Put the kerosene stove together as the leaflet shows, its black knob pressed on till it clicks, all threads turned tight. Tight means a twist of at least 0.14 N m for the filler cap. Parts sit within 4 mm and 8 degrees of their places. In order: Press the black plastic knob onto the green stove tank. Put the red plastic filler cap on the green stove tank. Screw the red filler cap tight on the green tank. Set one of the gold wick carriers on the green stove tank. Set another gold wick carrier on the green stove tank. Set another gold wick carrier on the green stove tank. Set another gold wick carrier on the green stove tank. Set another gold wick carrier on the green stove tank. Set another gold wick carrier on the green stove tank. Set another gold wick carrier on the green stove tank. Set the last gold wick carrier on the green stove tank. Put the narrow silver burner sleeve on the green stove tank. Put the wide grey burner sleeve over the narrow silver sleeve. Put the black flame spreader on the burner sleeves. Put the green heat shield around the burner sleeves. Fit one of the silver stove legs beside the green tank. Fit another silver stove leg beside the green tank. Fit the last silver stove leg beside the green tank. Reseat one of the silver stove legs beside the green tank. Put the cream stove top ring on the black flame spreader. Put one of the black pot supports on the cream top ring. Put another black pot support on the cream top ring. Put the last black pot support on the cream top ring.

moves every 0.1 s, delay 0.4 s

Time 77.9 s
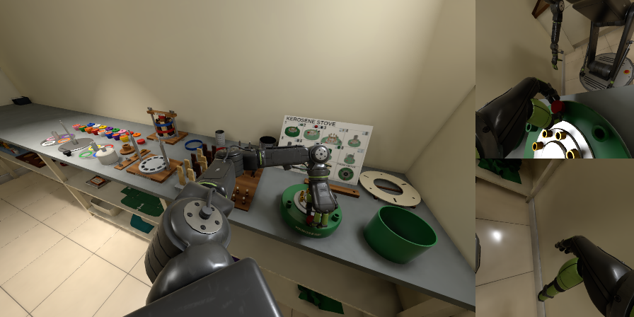C535 R575735177497597477588513546096t515488623i521606624m504606625r487607622l472604602e506632156 L563627337501600499494501600025t516471624i524432625m506431625r490458556l478458551e491581359 E566535

Lt500503500i500497500m500497500
Lt500504500i500495500m500495500
Lt500510500i500493500m500493500r500502503l500500502
Lt499510499m500495500r500502506l501502505
Lt499506500r500502506l500501503
Lr500500503l501502505
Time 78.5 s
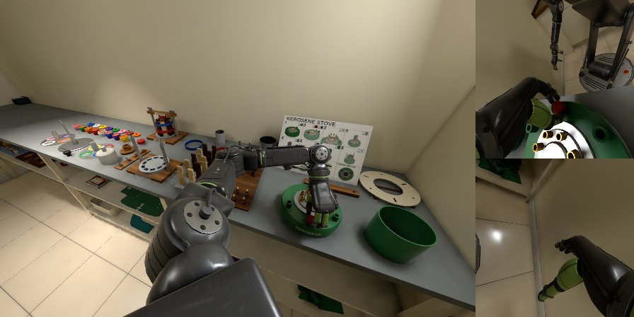C535 R576735177497597477588513546096t515488623i521606624m504606625r487607622l472604602e506632156 L563626337501600499494501600029t516474625i524431625m506430625r490458556l478458551e492581359 E566535

Lt500499500r500500502
L499499500500499500500t500499500r500500502
L499499500500490500500r500500502l500500502
L499499499500477500500r500500502
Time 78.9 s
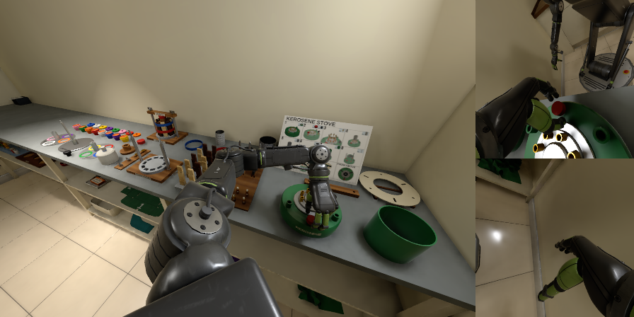C535 R576735177497597477588513546096t515488623i521606624m504606625r487607622l472604602e506632156 L563626337501600499494501600046t515484624i524424625m506423625r490460561l478460555e492581359 E566535

L499499499500463500500r500500502
L499499499500453500500
L499499499500451500500e460481503
L499499498500453500500
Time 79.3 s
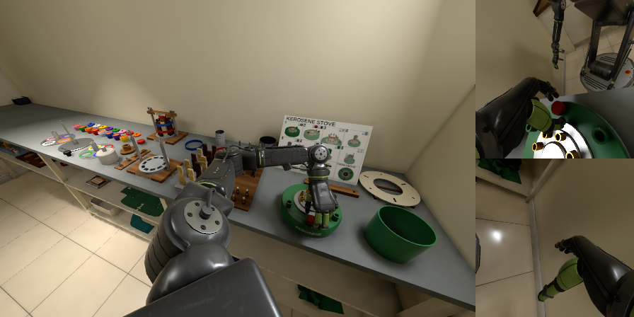C535 R576735177497597477588513546096t515488623i521606624m504606625r487607622l472604602e506632156 L563626337501600499492501600045t515483624i524424625m506423625r490460564l479461558e490581359 E566535

L500499498500456500500
L501499498499459500500
L501499499499462500500
L501500499500462500500
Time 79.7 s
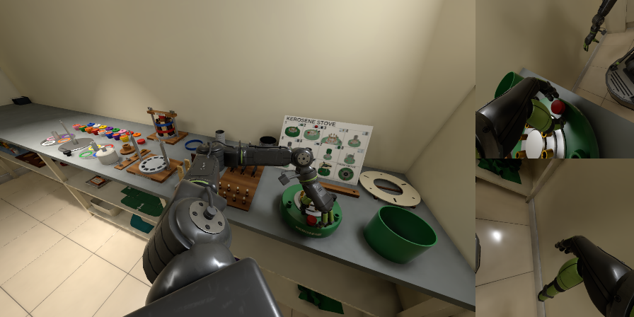C535 R576735177497597478588513546096t515488623i521606624m504606625r487607622l472604602e506632156 L563627337500600500438500579045t515483624i524424625m506423625r490460566l478461560e474576361 E566535

L501500499500461500500
L501499499500459500500
L502499499500454500500
L503499499500450500500
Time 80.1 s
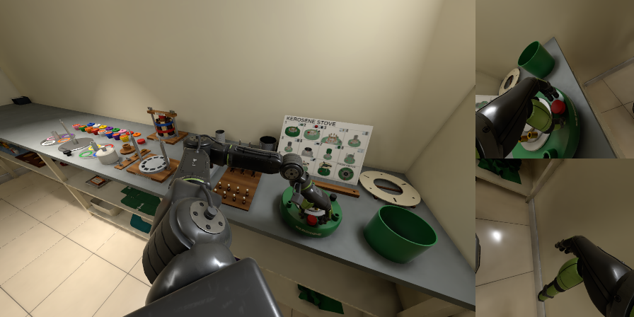C535 R576734177497597478588513546096t515488623i521606624m504606625r487607622l472604602e506632156 L563626337500600500404500526045t515483624i524424625m506423625r490460566l478461560e467571361 E566535

L503499499500447500500
L502499499500449500500
L501499499500460501500
L500499500500473501500
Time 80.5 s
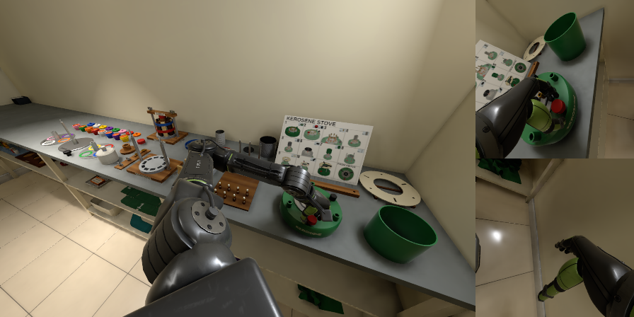C535 R576734177497597477588513546096t515488623i521606624m504606625r487607622l472604602e506632156 L563626336500600499405499468045t515483624i524424625m506423625r490460566l478461560e472576361 E566535

L500499500500486501500
hold
Lm501500500
hold
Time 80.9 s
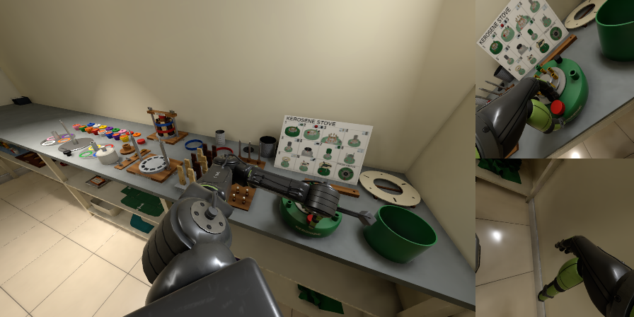C535 R576734177497597477588513546096t515488623i521606624m504606625r487607622l472604602e506632156 L564626336501600499457500410045t515483624i524424625m506423625r490460566l478461560e490588357 E566535

Lm500499500
hold
L500500500
hold
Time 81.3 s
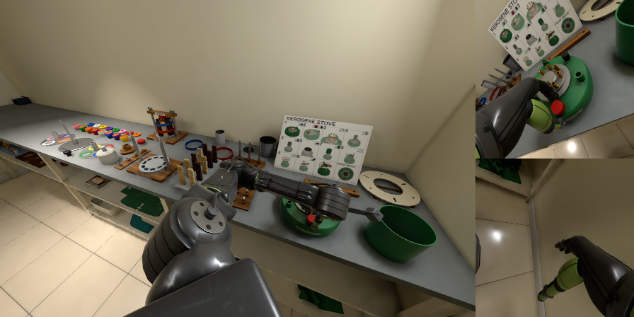C535 R576734177497597478588513546096t515488623i521606624m504606625r487607622l472604602e506632156 L564626336501600499469500405045t515483624i524424625m506424625r490460566l478461560e494590356 E566535

hold
Lm500499501
hold
Lm500498501
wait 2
Lt500495500i500505500m500506499
hold
Lt500495500i500505500m500506499
Lt500496500i500505500m500505500
Lt500496500i500504500m500504500
Lt500496500i500505500m500504500
Lt499496500i500500501m500499500
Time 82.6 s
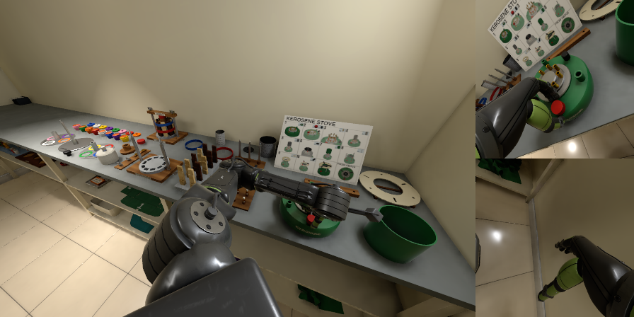C535 R576734177497597478588513546096t515488623i521606624m504606625r487607622l472604602e506632156 L564626336500600499469499405037t515480624i524427625m506428625r490460566l478461560e494590356 E566535

Lt499495500i500499500
Lt500496499i500503499m500503499
Lt501490497i499508498m500508498r500499498l501500498
Lt502484495i499511497m500511496r500500497
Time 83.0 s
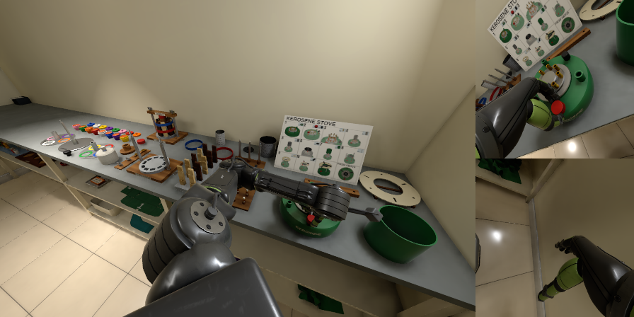C535 R576734177497597478588513546096t515488623i521606624m504606625r487607622l472604602e506632156 L564626336500600499469499405029t516475625i524432625m506432625r490460566l478461560e494590356 E566535

Lt502483495l501500497
L499499499501507500500t501482495i498510497m499510497r500500497
L499499499501518500500r500500497l501500498
L499499499500531500500r500500497l500500498
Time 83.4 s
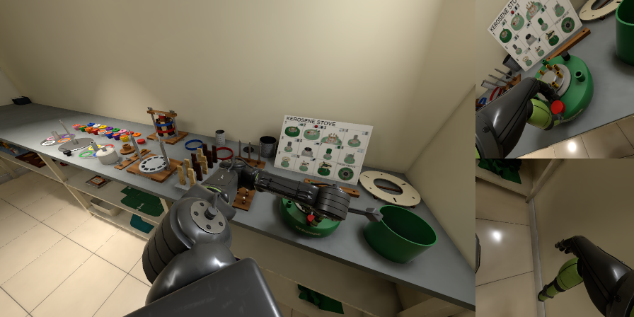C535 R576734177497597478588513546096t515488623i521606624m504606625r487607622l472604602e506632156 L564626336500600499469499405026t515473624i524433625m506432625r490460565l479461559e494590356 E566535

L499499500500542499500r500500497l500500498
L498500500500549499500
L498500500501551500500r500499497l500499498
L498500501501549500500e465470503
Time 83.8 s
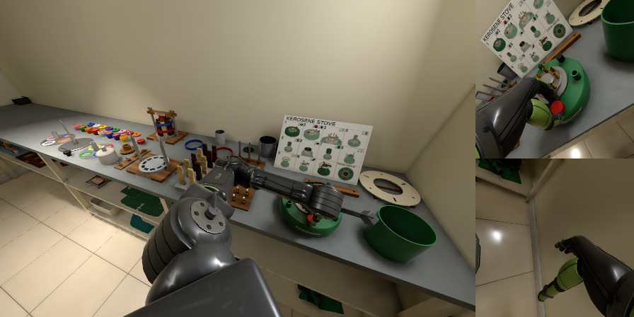C535 R576734177497597478588513546096t515488623i521606624m504606625r487607622l472604602e506632156 L563626336500600500451500413025t516473624i523434625m506433625r490460561l479461556e490588357 E566535

L498500501500543500500
L498500501499539500500t500483495r500499499l500499498
L498500501499538500500
L499499501500539499500
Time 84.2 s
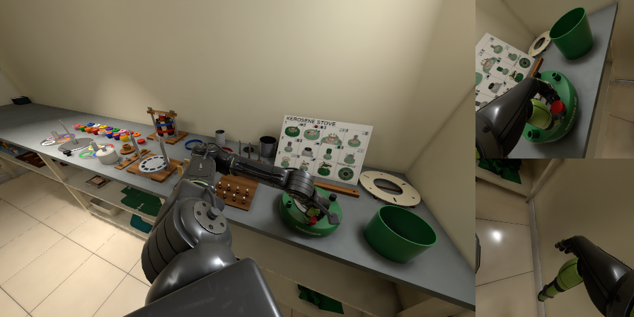C535 R576734177497597478588513546096t515488623i521606624m504606625r487607622l472604602e506632156 L563626336500600500406500466025t516472624i523433625m505433625r490460558l479460553e472578360 E566535

L499499501500539499500t499484495r500499499
L499499501500541500500
L499499501500544500500
L499499501500547500500e533512500
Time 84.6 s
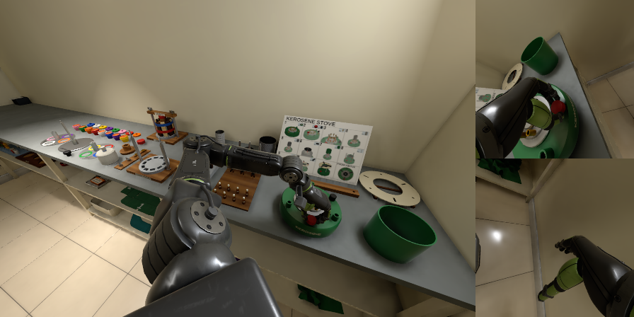C535 R576735177497597478588513546096t515488623i521606624m504606625r487607622l472604602e506632156 L563627337500600500403500525025t516472624i523433625m505433625r490459557l478459551e466571361 E566535

L500499501500549500500
L500498501500543500500
L500498501500531500500
L500498501500517500500
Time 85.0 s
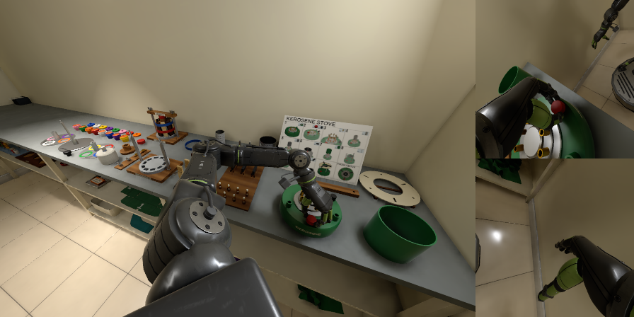C535 R576735177497597478588513546096t515488623i521606624m504606625r487607622l472604602e506632156 L563627337501600500436501577025t516472624i523433625m505432626r490458556l478459551e474575361 E566535

hold
L499498500
hold
Lt500487497i499509498m501509497r500499500
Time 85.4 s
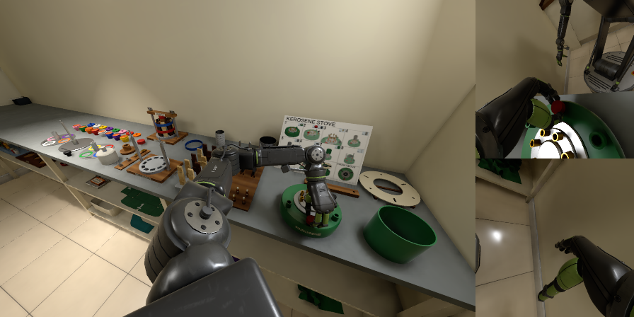C535 R576735177497597477588513546096t515488623i521606624m504606625r487607622l472604602e506632156 L563627338501600499483501599025t515472624i523433625m505432626r490458556l478459551e488580360 E566535

Lt500494499i500504499m500504499
Lt500501500i500499500m500499500r500501500
Lt500502500i500497500m499497500r500501500
Lt500504500i500495500m500496500
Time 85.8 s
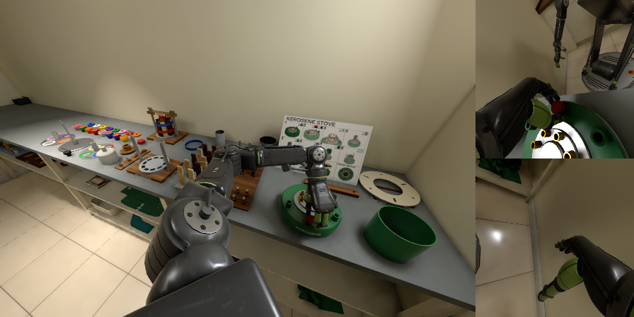C535 R576735177497597478588513546096t515488623i521606624m504606625r487607622l472604602e506632156 L563627338501600499488501599025t515472624i523433625m505432626r490458556l478459551e490580360 E566535

Lt500510500i500491500m500492500r500500503l500500502
Lt500508500i500493500m501493499r500501504l500501503
Li500497500m501496499r500503504l501502506
Lt500502500r500501506
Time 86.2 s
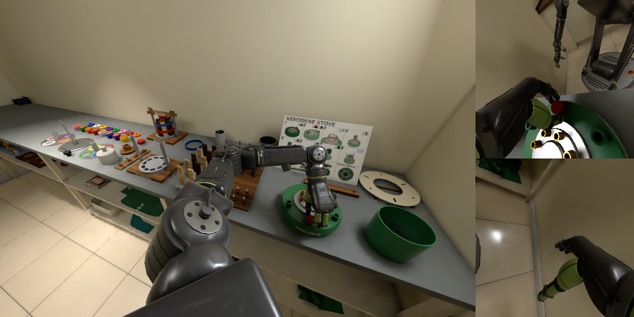C535 R576735177497597478588513546096t515488623i521606624m504606625r487607622l472604602e506632156 L563627338501600499488501599029t515474624i524431625m505430626r490458556l478459551e490580360 E566535

Lm500501500l500500503
Ll500500502
L500499499500491500500r500500502l500500502
L500499499500479500500
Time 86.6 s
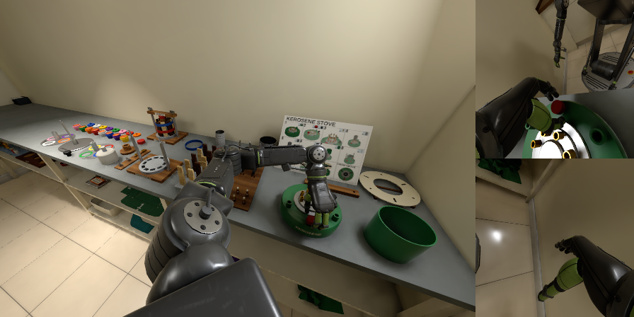C535 R576735177497597477588513546096t515488623i521606624m504606625r487607622l472604602e506632156 L563627338501600499488501599045t515482624i524423625m506422625r491460561l479460556e490580360 E566535

L498499499500465500500
L498499498500455500500
L498499498500453500500
L499499498500455500500
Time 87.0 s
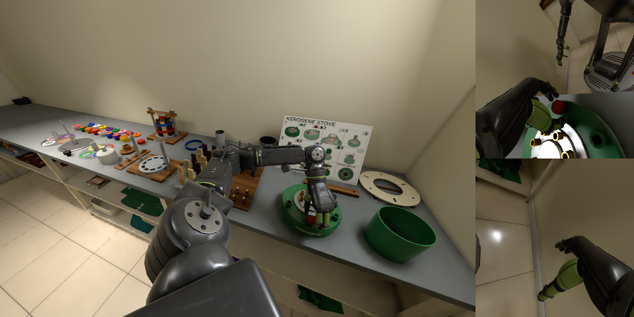C535 R576735177497597477588513546096t515488623i521606624m504606625r487607622l472604602e506632156 L563627338501600499483501599045t515483624i524423625m506423625r491460565l478461558e489580360 E566535

L500499498499457500500
L501499498499460500500
L501500498500463500500
L501500498500462500500
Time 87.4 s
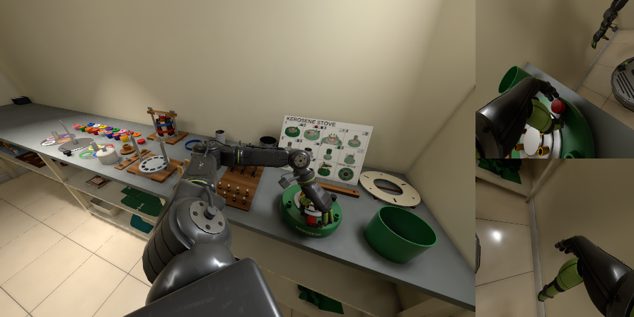C535 R576735177497597477588513546096t515488623i521606624m504606625r487607622l472604602e506632156 L563627337501600500424500565045t515483624i524423625m506423625r491460566l478461559e474576361 E566535

L501499499500461500500
L502498499500459500500
L502499499500454500500
L502500499499451500500
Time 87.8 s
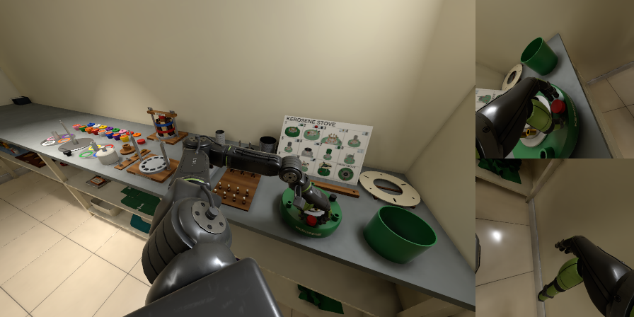C535 R576735177497597477588513546096t515488623i521606624m504606625r487607622l472604602e506632156 L562627337501600500401501513045t515483624i524423625m506423625r491460566l478461559e466572361 E566535

L502499499500449500500e545529495
L502499500500450500500
L502499500500459500500
L501500499500471501500
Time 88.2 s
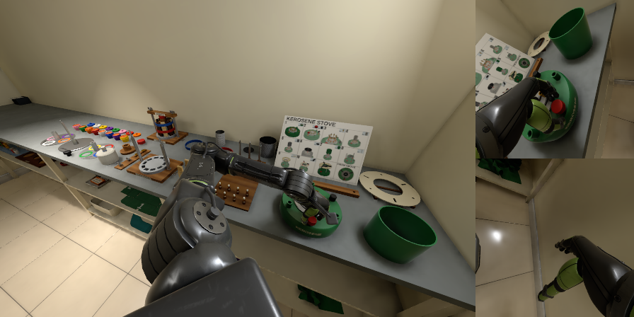C535 R576735177497597477588513546096t515488623i521606624m504606625r487607622l472604602e506632156 L563627336500600500413500451045t515483624i524423625m506423625r491460566l478461559e472577361 E566535

L500499499500485502500
hold
Lm500499500
L499500500
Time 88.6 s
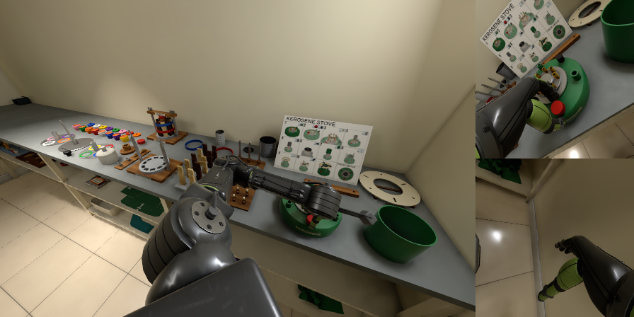C535 R576735177497597478588513546096t515488623i521606624m504606625r487607622l472604602e506632156 L564627336502600499461500408045t515483624i524423625m506424625r491460566l478461559e489588357 E566535

hold
hold
Lm500498501
hold
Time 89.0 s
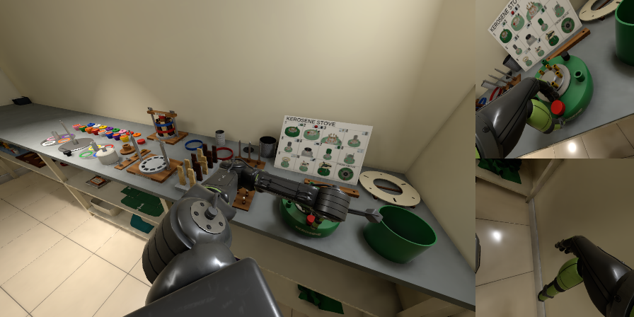C535 R576735177497597478588513546096t515488623i521606624m504606625r487607622l472604602e506632156 L564626336501600500468500405044t515483624i524423625m506424625r491460566l478461559e494590356 E566535

hold
Lt500495500i500505500m500505500
hold
Li500505500m500506500
Lt500496500i500505500m500506500
Lt500496500i500505500m500506500
Lt500496500i500505500m500503500
Lt500496500i500501500m500500499
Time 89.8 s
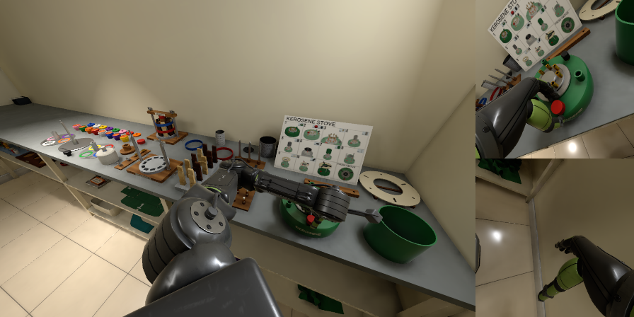C535 R576735177497597478588513546096t515488623i521606624m504606625r487607622l472604602e506632156 L564627336500600500468500405036t515479624i524428625m506428626r491460566l478461559e494590356 E566535

Lt500496500m500500499
Lt500496499i499504499m500504498
Lt501488497i499510498m500510498r499500498l500500499
Lt502479493i498514496m499514495r500500497l501500497
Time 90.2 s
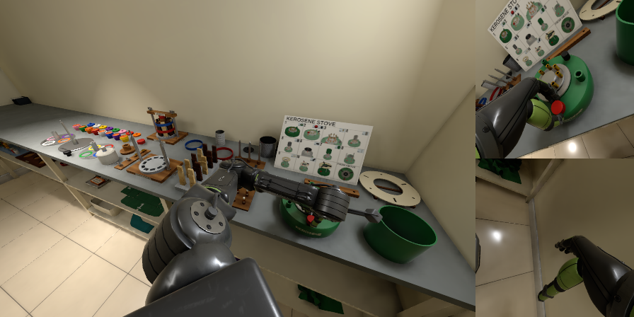C535 R576735177497597477588513546096t515488623i521606624m504606625r487607622l472604602e506632156 L564627336500600500468500405028t515475624i524432626m506431626r491460566l478461559e494590355 E566535

Lt502476492i498515496m499515495r500500497
L500499499500506500500t502476492r500500497l501499498
L499499499500518499500r500500497l500500498
L499499499500531499500r500500497l500500498e467481511
L498499500501542500500r500500497l500500498
L498499500501549500500
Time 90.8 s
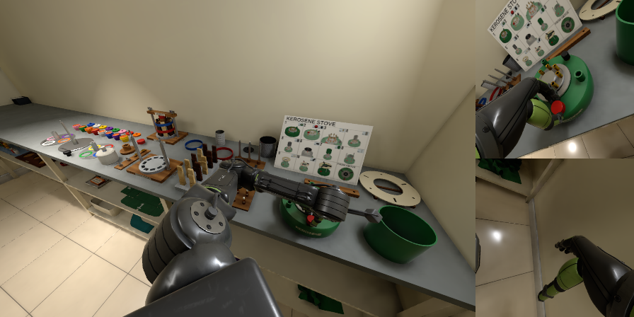C535 R576735177497597477588513546096t515488623i521606624m504606625r487607622l472604602e506632156 L564627336500600500468500405024t515472624i524434625m506433625r490460563l479461557e494590355 E566535

L498500500500552500500r500499498l500499498
L498500500500549500500
L498500500500543500500e479478501
L498500500500539500500t500476492i498515495r499499499l500499499
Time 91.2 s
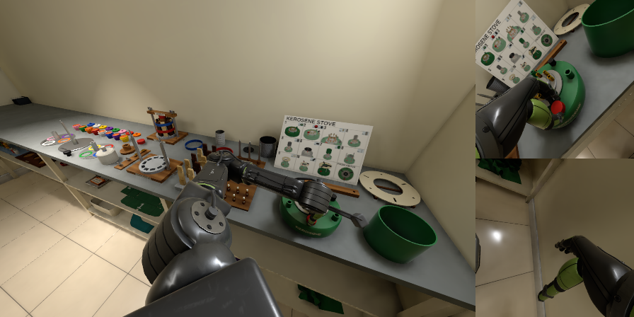C535 R576735177497597478588513546096t515488623i521606624m504606625r487607622l472604602e506632156 L563627336500600500432500427024t516473624i524434626m505434625r490460559l479460554e481583359 E566535

L498500501500538500500
L498499501499538500500
L498499501499537500500r500499499l500500499
L498499501500540499500
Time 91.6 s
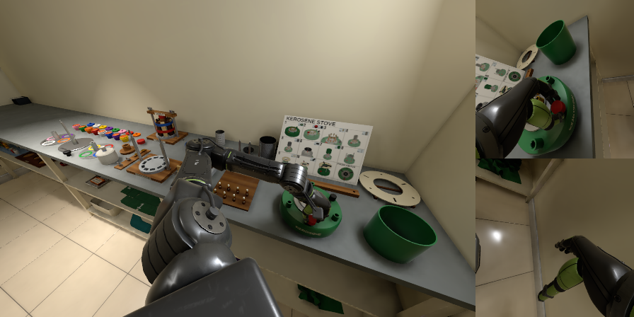C535 R576735177497597478588513546096t515488623i521606624m504606625r487607622l472604602e506632156 L563627336500600500400500490024t516472624i524434626m505433626r490459558l478459552e468572361 E566535

L498499501500544500500
L499499500500548500500
L499499500500550500500t497477492r500499499
L499499500500544500500e538510497
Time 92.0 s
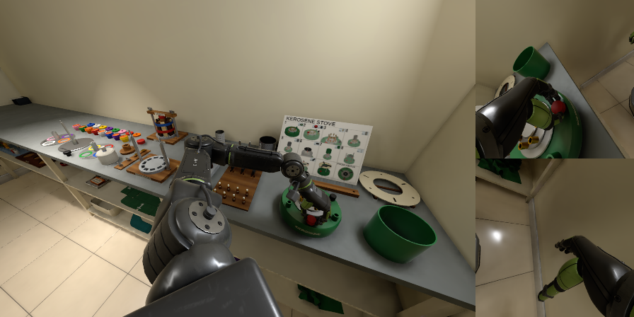C535 R576735177497597478588513546096t515488623i521606624m504606625r487607622l472604602e506632156 L563627337500600500407501538024t516472624i525434626m505433626r490459557l478458552e468572361 E566535

L499498500500532500500t493477491m501511495
L499498500500519500500t489477492m501510496
Lt487478492
hold
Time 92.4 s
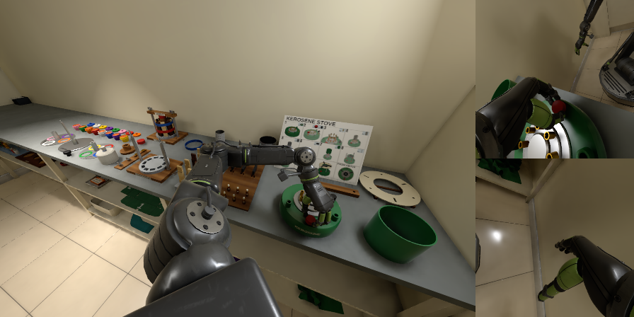C535 R576735177497597477588513546096t515488623i521606624m504606625r487607622l472604602e506632156 L563627338501600499459501591023t521472624i524433626m505435625r490458556l478458551e482578361 E566535

Lt486478491
Lt492480493i498514496m501510496
Lt495491497i499506498m501505498
Lt501500500i500499500m500499500
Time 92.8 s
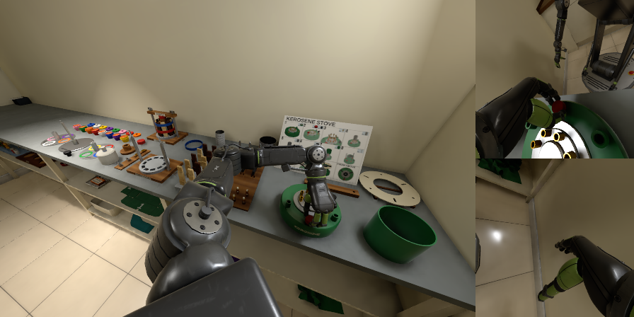C535 R576735177497597478588513546096t515488623i521606624m504606625r487607622l472604602e506632156 L563627338501600499488502599022t523471624i524433626m505435625r490457556l478458551e490580360 E566535

Lt501502500i500498500m500497500
Lt500504500i500496500m500496500
L499499499t497511500i500491499m500489499r500501502l500501501
Lt495510500m501489499r500502506l501502506
Lt494507500i500496500m501493500r500501504l500501504
Lm501499500r500502504l500501503
L500499499500493500500t497500500r500501505l500500502
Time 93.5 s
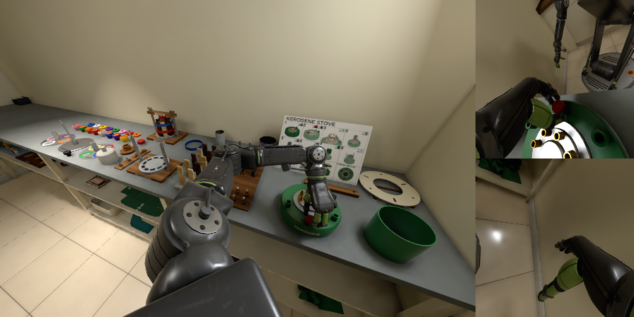C535 R576735177497597478588513546096t515488623i521606624m504606625r487607622l472604602e506632156 L563627338501600499488501599028t523474624i524430626m505431626r490457556l478458551e490580360 E566535

L499499499500482500500
L498499499500477500500l501500502
L499498499500478500500r500500502
L500498499500485500500l500500502
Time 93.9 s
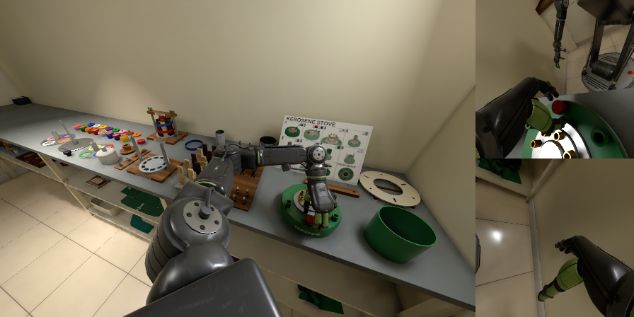C535 R576735177497597477588513546096t515488623i521606624m504606625r487607622l472604602e506632156 L563627338501600499488501599046t517483624i524423625m506422625r490459561l478460555e490580360 E566535

Ll500500502
hold
hold
hold
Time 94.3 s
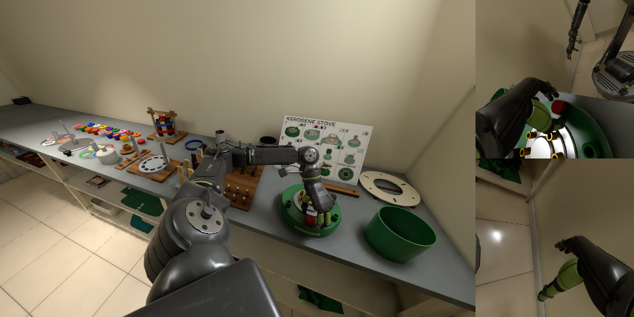C535 R576735177497597477588513546096t515488623i521606624m504606625r487607622l472604602e506632156 L562627338501600499460501592045t515483624i524423625m506422625r490460565l479460558e482578361 E566535

hold
hold
L500499498
hold
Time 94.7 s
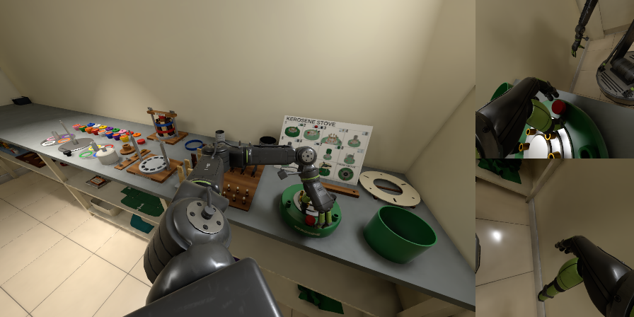C535 R576735177497597477588513546096t515488623i521606624m504606625r487607622l472604602e506632156 L562627338501600499455501589045t515483624i524423625m506422625r490460566l478460559e481578361 E566535

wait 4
Lt500496500i500505500m500504500
hold
Lt500496500i500505500m500504500
Lt500497500i500505500m500504500
Lt500497500i500505500m500504500
Lt500497500i500506500m500504500
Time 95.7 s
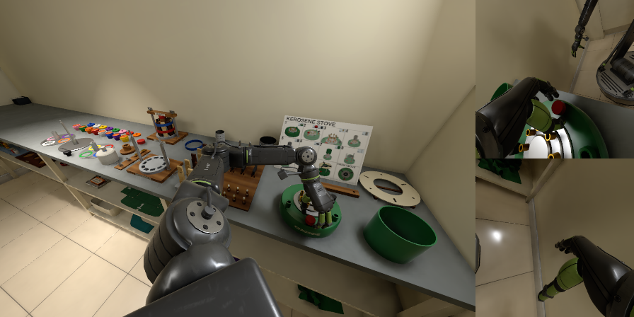C535 R576735177497597477588513546096t515488623i521606624m504606625r487607622l472604602e506632156 L562627337501600499455501590044t515482624i524424625m506423625r490460566l478460559e481578361 E566535

Lt499497500i500506500m500504500
Lt499497500i499500499m501504500
Lt500496500i499500499m501504500
L499499500i499505499m500501499
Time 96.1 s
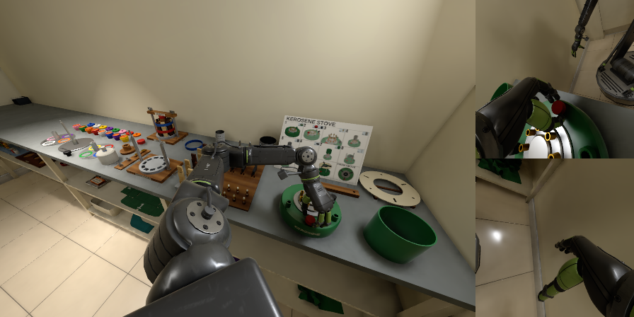C535 R576735177497597477588513546096t515488623i521606624m504606625r487607622l472604602e506632156 L562627337501600499455501590033t516478624i524431626m506429625r490460566l478460559e481578361 E566535

Lt501488497i499511498m499505498r500500498l501500498
Lt501484495i499513497m499508496r500500497
L499499500500505501500t502482495i498513497m500510497r500500497l501500497
L499499501501516501500m500509497r500500497
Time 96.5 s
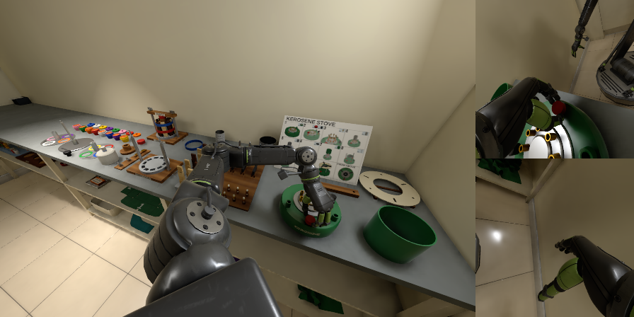C535 R576735177497597478588513546096t515488623i521606624m504606625r487607622l472604602e506632156 L562627337501600499455501590028t515475624i524432625m507432625r490460566l478460559e481578361 E566535

L500500501501522501500t502480494i498514496m500510497r500500497l500500498
L499500501500523501500t501478493i498516495m500511496r500500497l500500498
L498500500500517501500t498478493r500500497l500500498e516500499
L498500500500509500500t496479493r500500497l500499498
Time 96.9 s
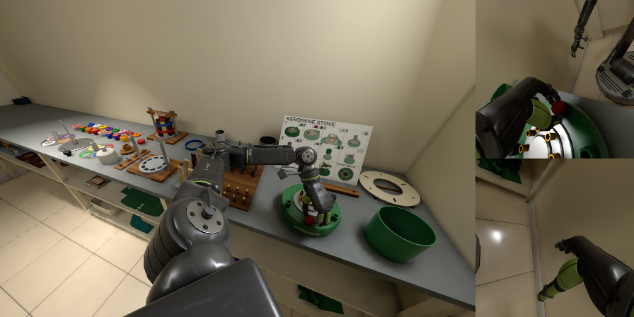C535 R576735177497597478588513546096t515488623i521606624m504606625r487607622l472604602e506632156 L562627337501600499456501590025t515473624i524434626m506433625r490460564l479460558e481578361 E566535

Lt494479493m500508497l500499498
hold
Lt493479493r500499498l500499498
L498499500t496489497i499508498m501504498r500499499l500500499
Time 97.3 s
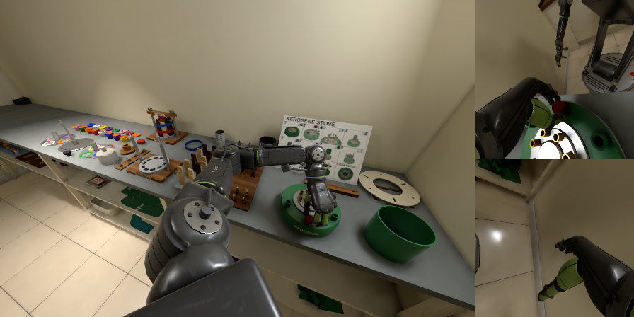C535 R575735177497597478588513546096t515488623i521606624m504606625r487607622l472604602e505632156 L562627338499600499486501599023t521472624i524434626m506435624r490460560l479460554e489579360 E566535

Lt501500500i500501500m501500500r500500501l500500501
L498498500t500502500i500498500m500498500
Lt500504500i500496500m500496500
L498498500t498511500i500488499m500490500r500500502l500500502
L499497500t496511500i499487499m501486500r500500503l501502503
L500493499t495508500i499492499m501490500r500500504
